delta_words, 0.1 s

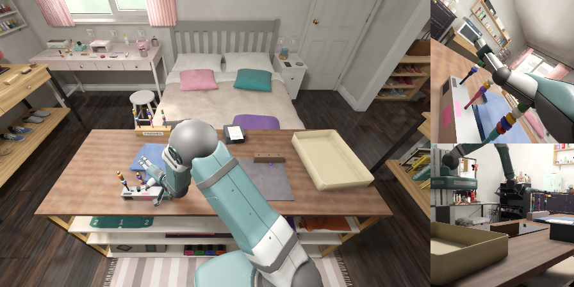R -285 733 496, -33 88 34, -62 -47 63, 90, tips 117 43 38, 27 142 98, 4 153 102. Base. Head -8 47. Camera 1680, 0 71 70, 100 0 0

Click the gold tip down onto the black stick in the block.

R down 1 away 4 tipaway 0 close 1t500500500m500500500 B500500500
